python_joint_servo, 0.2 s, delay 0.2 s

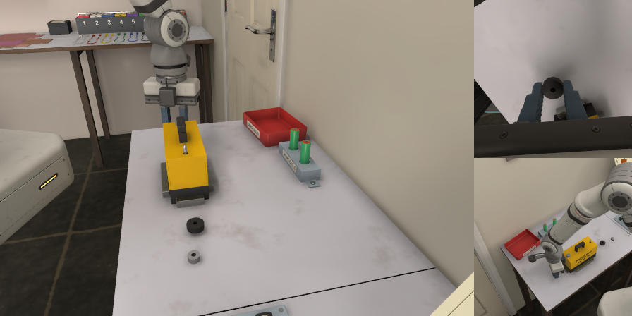R joints -53 30 122 0 29 -42, 322 350 859, -1 -1 -100, 100 9 -1, 25. Torso joints 493. Base. Camera 605 -312 1182, -18 86 -49, 98 20 -1
arm.servo_j([-0.929, 0.521, 2.130, -0.006, 0.505, -0.732])
arm.gripper.move(0.025)
torso.move(0.493)
base.move(0.000, 0.000, 0.000)

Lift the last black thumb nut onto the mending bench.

arm.servo_j([-0.932, 0.572, 2.134, 0.000, 0.442, -0.698])
arm.gripper.move(0.035)
